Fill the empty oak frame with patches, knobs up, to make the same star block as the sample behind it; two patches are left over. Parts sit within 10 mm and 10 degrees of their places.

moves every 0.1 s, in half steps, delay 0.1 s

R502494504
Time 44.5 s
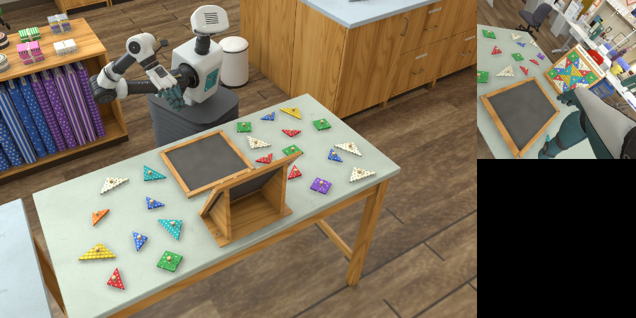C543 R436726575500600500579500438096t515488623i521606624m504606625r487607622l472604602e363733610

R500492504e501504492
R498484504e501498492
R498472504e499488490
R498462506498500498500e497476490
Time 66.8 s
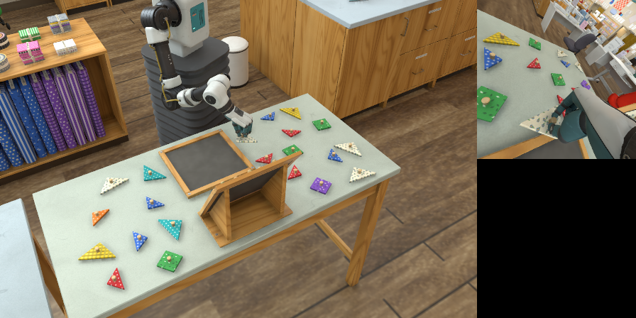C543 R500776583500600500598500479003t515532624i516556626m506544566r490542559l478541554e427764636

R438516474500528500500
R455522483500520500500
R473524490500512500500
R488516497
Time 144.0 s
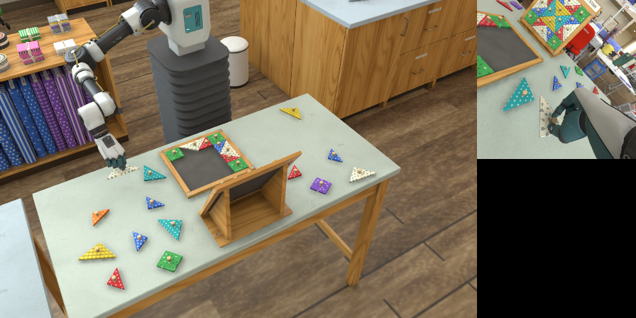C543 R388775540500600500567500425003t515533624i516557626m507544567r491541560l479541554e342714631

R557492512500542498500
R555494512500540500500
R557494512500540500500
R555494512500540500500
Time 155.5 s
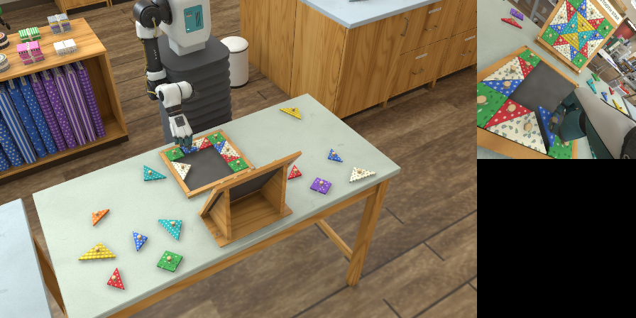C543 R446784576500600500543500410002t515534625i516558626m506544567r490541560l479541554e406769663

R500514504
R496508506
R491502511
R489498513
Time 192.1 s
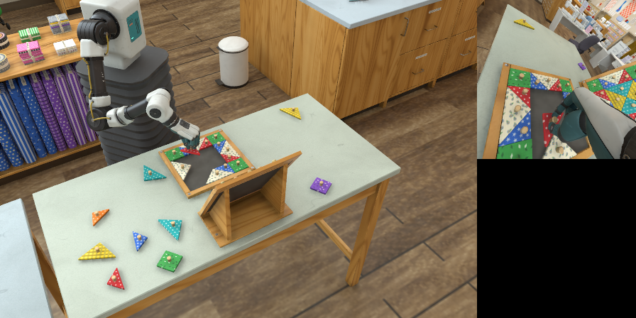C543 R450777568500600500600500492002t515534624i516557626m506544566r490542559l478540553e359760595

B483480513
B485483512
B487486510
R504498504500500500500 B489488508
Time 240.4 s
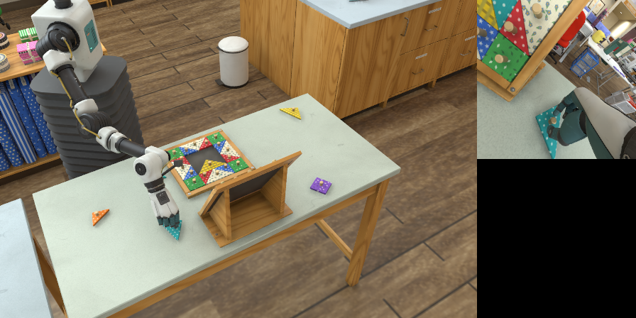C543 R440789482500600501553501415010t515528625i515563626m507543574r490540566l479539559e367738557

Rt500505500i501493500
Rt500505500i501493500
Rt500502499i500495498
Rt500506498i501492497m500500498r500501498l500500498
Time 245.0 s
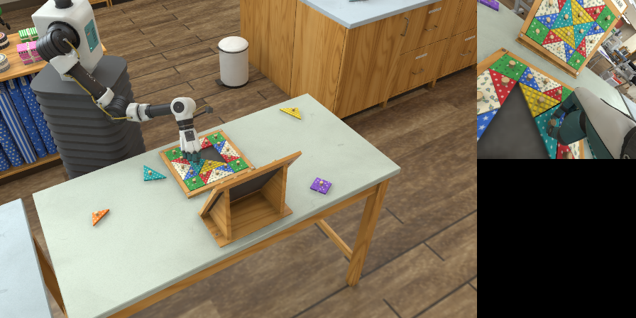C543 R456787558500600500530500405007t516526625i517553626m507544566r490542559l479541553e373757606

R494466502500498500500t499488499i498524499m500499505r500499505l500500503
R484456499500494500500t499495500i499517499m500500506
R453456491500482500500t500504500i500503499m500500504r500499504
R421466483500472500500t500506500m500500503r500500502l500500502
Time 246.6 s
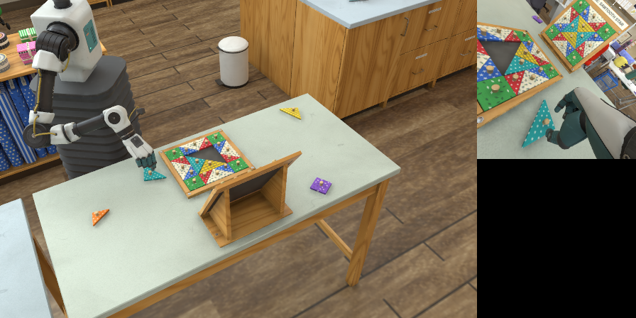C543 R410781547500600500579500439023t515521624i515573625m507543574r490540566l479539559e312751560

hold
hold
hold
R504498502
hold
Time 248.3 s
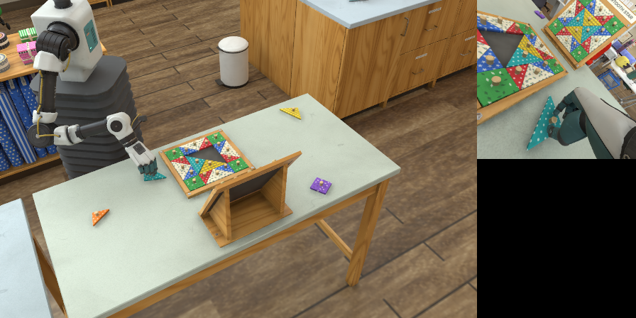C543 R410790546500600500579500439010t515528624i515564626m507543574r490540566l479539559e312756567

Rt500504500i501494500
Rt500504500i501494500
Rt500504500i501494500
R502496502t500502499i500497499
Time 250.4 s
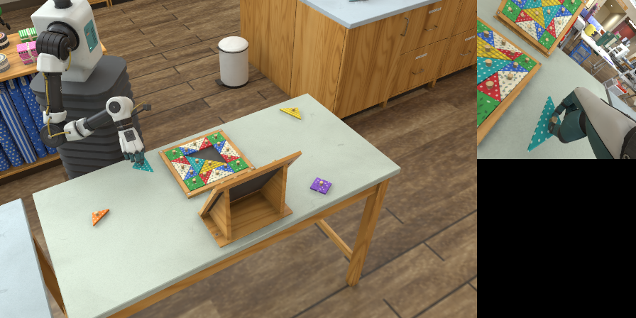C543 R403777548500600501545500411002t515533624i516557626m507544567r490542560l479540554e319762576

B504502500
B511506500
B520510500
B528513500
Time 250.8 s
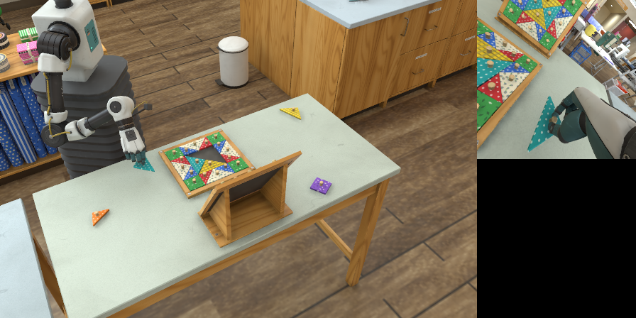C543 R405777549501600501545500411002t515533624i516557626m507544567r490542560l479540554e321762576

B534516500
B540519500
B544521500
B548523500
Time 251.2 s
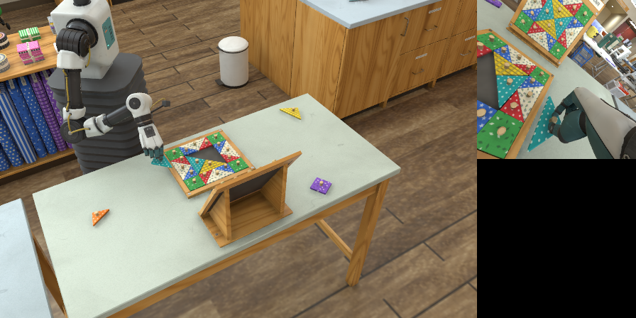C543 R423777555500600501545500411002t515533624i516557626m507544567r490542560l479540554e337762582

B549524500
B549524500
B548523501
B546521501
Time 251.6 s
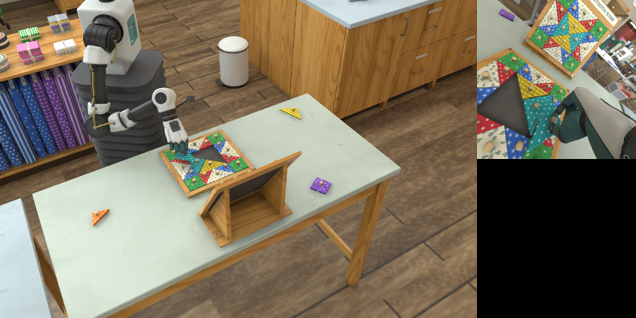C543 R446777562500600501545500411002t515533624i516557626m507544567r490542560l479540554e359762588

B542520500
B537518500
B531515500
B525512500
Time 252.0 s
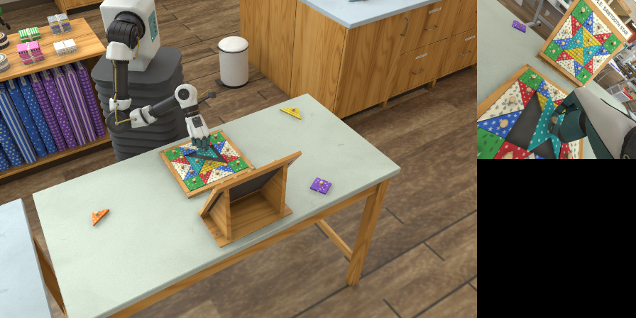C543 R465777568500600501545501411002t515533624i516557626m507544567r490542560l479540554e378762594

B517508500
B509504500
hold
hold
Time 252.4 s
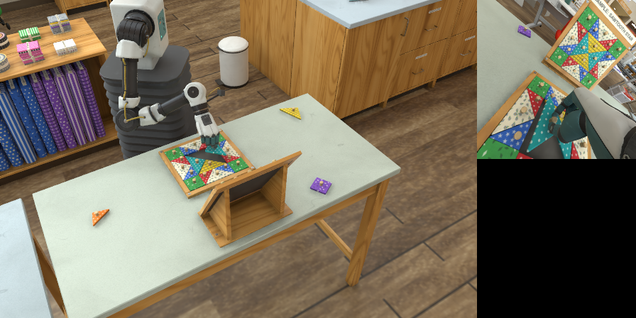C543 R472777570500600501545501411002t515533624i516557626m507544567r490542560l479540554e386761596

hold
hold
hold
hold
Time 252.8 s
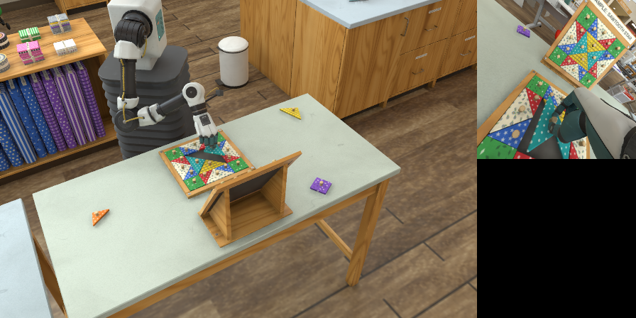C543 R471777570500600501545500411002t515533624i516557626m507544567r490542560l479540554e387762597

hold
hold
hold
R500502502500502500500
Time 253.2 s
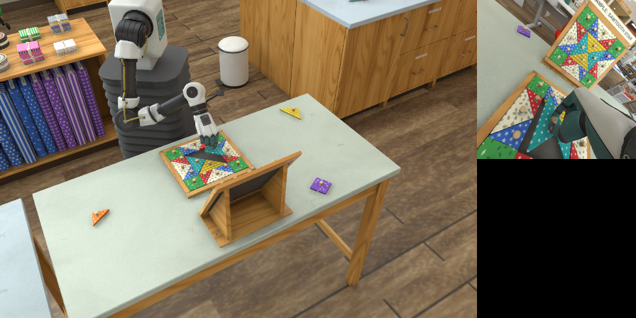C543 R471777570500600501545500411002t515533624i516557626m507544567r490542560l479540554e387762597

R502510502500504500500
R502520502
R502528502498502500500
R502528502
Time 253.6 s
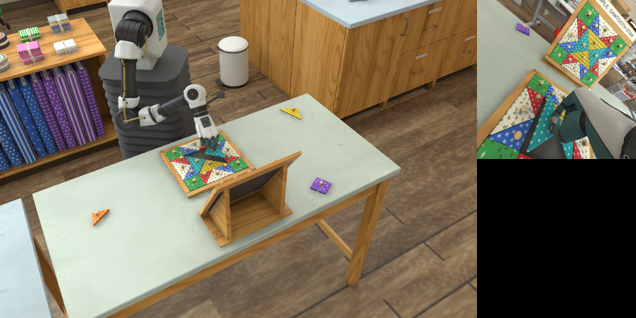C543 R471780570500600501544501410002t515533624i516557626m507544567r490542560l479540554e387763599

R502526504
R500522504
R500518502
R502512502
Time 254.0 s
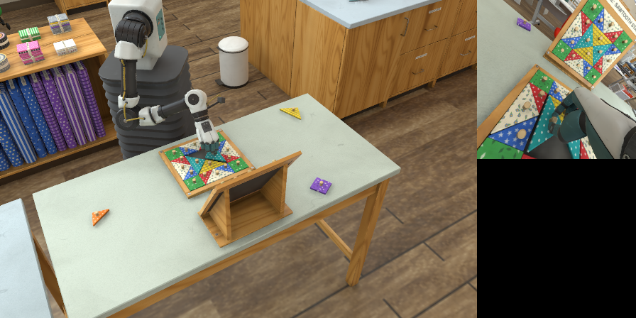C543 R472786570500600500543500410002t515533624i516557626m507544567r490542560l479540554e386764603

R504506502
R508504499t500506499i501492498
R510500499
R508500499
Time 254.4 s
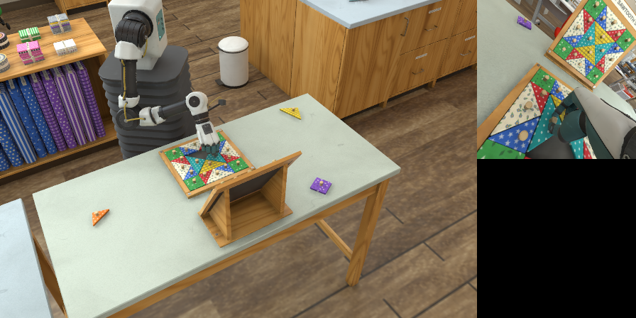C543 R472788569500600500543500410003t515533625i516557626m507544567r490542560l479540554e386764604

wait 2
R502498502t501506499i501496499
Rt500502500i500499500
R502496502t500499500i500501500
R502494502t500497500i499503500
R502488502t500495499i499505499
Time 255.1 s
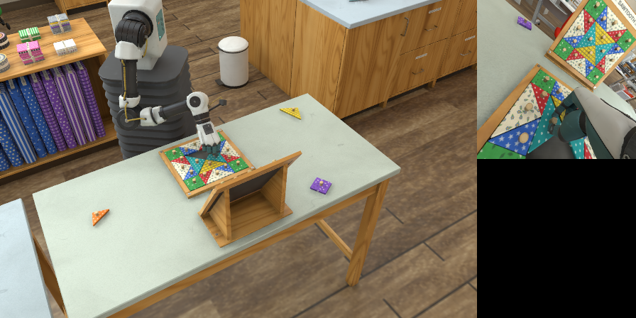C543 R473788569500600500543500410005t514531625i516558626m507544567r490542560l479540554e387765604

R502480502t500486499i499516499m500500502r500500502l500500502
R504468506500498500500t500491499i499514499m500499504r500500503l500499504
R511458509500494500500t501495500i500510500m500498504r500501503l500499504
R534458522500484500500m500499504r500500502
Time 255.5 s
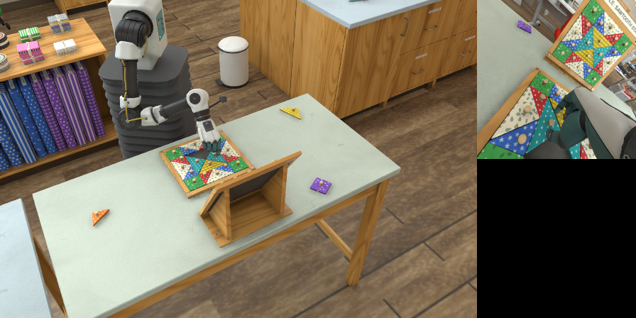C543 R474783570500600500544500410022t514520624i515572625m507543570r490542562l479540557e388764603

R556462534500472500500m499501504r500500502l500500502
R569474545500464500500
R573484547500462500500i500499500
R573490547500462500500r500499501
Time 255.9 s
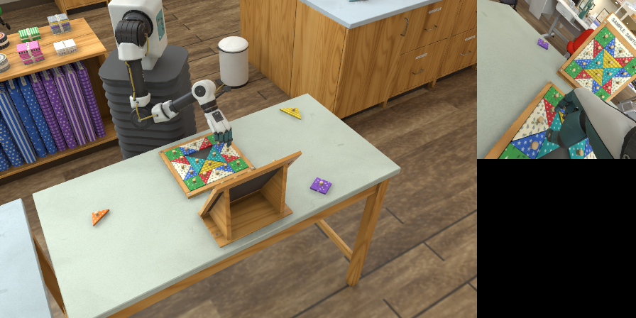C543 R485777577500600500562500421023t515521625i515573625m506543574r490542564l478539559e399767609

R573488547500462500500
R572488549500460500500
R572490549500460500500r500499501
R570492551500462498500
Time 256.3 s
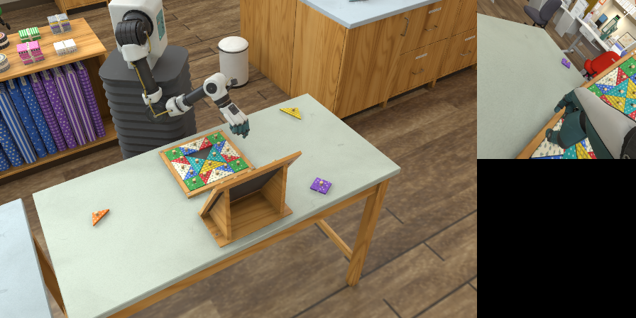C543 R500775587499600500581501441023t515521625i515573625m506543574r490541565l478539559e413767619

R570492551500462498500
R568492554500460500500
R566494554500460500500
R564496556500462498500
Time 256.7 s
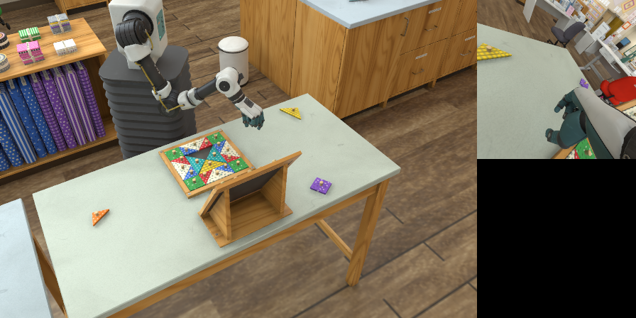C543 R514774597499600500594501466023t515521625i515573625m506543574r490540566l478539559e425765627

R564496556500462498500
R562496558500462498500
R560498558500462500500
R558500560502462500500
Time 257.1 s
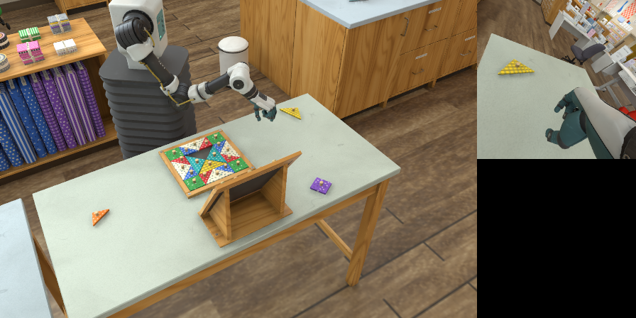C543 R528774609500600500600500494023t515521625i515573625m506543574r490540566l478539559e436761632

R560500562502460498500
R559502564500460498500
R559502564500462498500
R557502566500462500500
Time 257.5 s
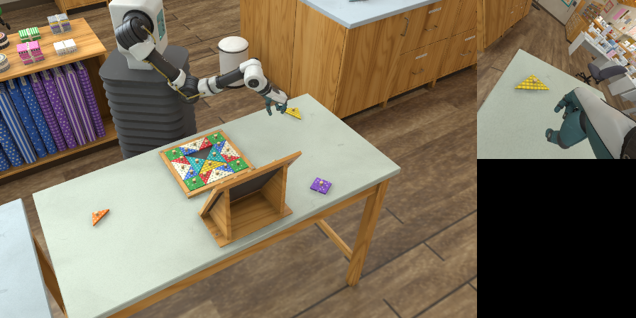C543 R540775622500600500598500522023t515521625i515573625m506543574r490540566l478539559e445754636

R555504564500462500500
R555504566500460498500
R553506565500462498500
R550506563500464498500
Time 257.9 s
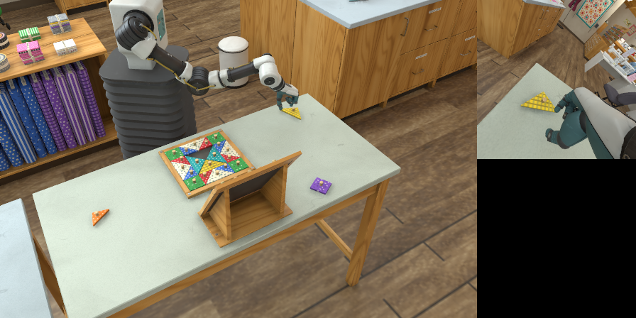C543 R552777635500600500588500548023t515521625i515573625m506543574r490540566l478539559e456745639

R544510557500470500500
R531514544502476500500
R520514529502484498500
R509508515500492498500
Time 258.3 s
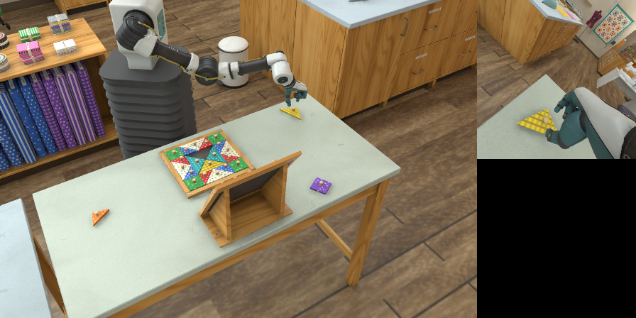C543 R560780646499600500576500565023t515521625i515573625m506543574r490540566l478539559e465734640

hold
R498498502
hold
hold
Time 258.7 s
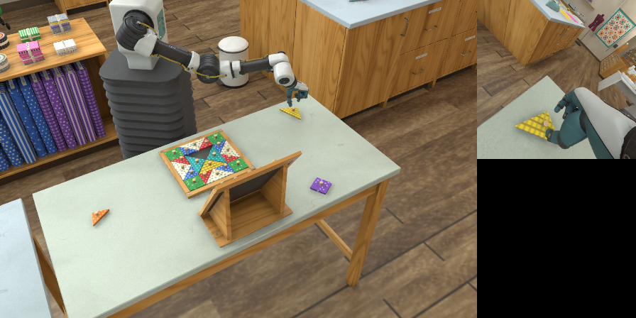C543 R561781647500600500574500567023t515521625i515573625m506543574r490540566l478539559e467731640

R496514502t500505500i500495500
R496532502
R494538502t500505500i500495500
R498528502t500505500i500495500
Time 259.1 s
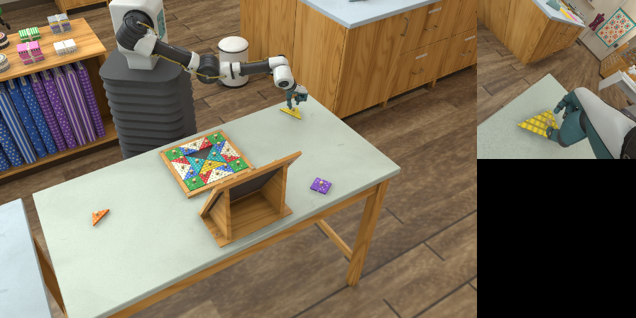C543 R561786647500600500575500567016t515525625i516569626m506543574r490540566l478539559e467731639

R498520502t500505500i500495500
R498510502t500505500i500495500
Rt500504500i500495500
Rt499504500i500494500
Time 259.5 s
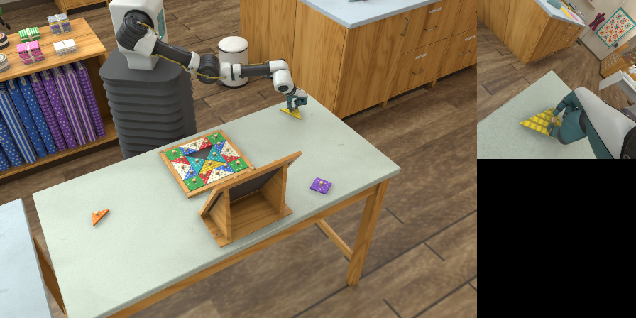C543 R561790647500600500575500567008t515530625i516563626m506543574r490540566l478539559e467731639

Rt499505500i500494500
Rt500505500i501494500
Rt500502499i500497499
Rt501506498i501493498m500500498r500500499l501500499
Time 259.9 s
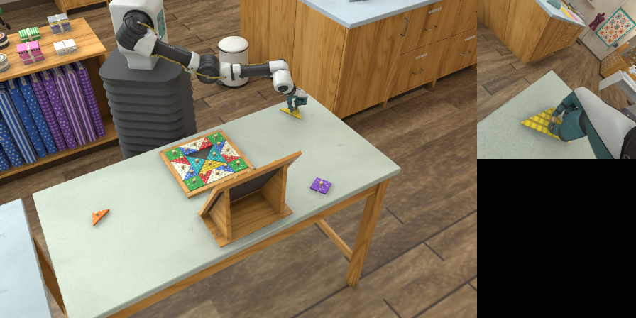C543 R561790647500600500575500567003t515533625i516559626m506543574r490540566l478539559e467731639

Rm500500497r500500497l501500497
R494496502t501508498i501493498
Rm500500497r500500497
Rt501507498m500500497r500500497l500500498
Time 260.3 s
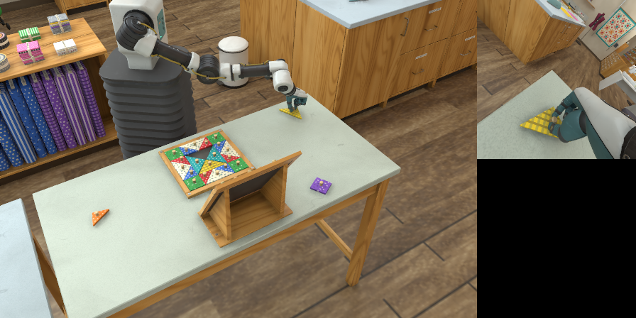C543 R560790647500600500575500567002t515534625i516558626m506544572r490540563l479540557e467732639

hold
Rm500500497r500501498l500501498
hold
R498494502
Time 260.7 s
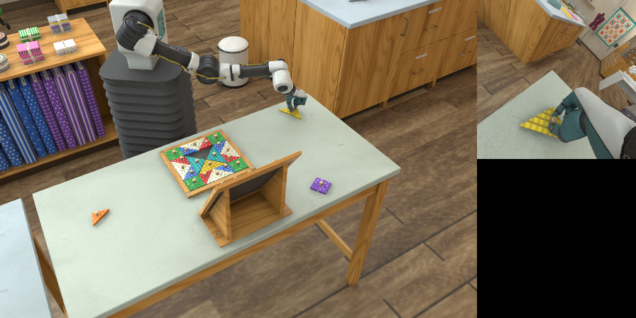C543 R560790647500600500575500567002t515534624i516557626m506544568r491540560l479540554e466732639

R498488502m500500498r499501499l500500499
R498476502
R496460502
R487446493500506500500
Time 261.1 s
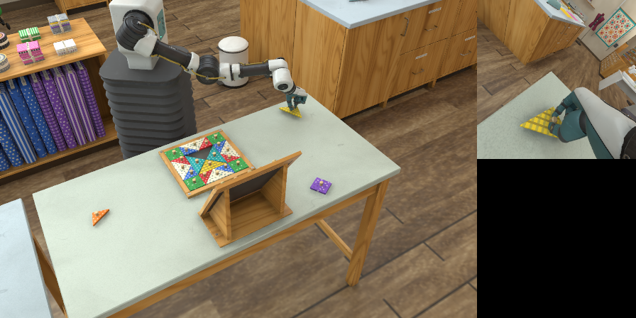C543 R561787647500600500575500567002t515534624i516558626m506544566r490541559l478541553e466732639

R470440476500516500500
R455448459500526500500
R442462448500534500500
R436478442500538502500
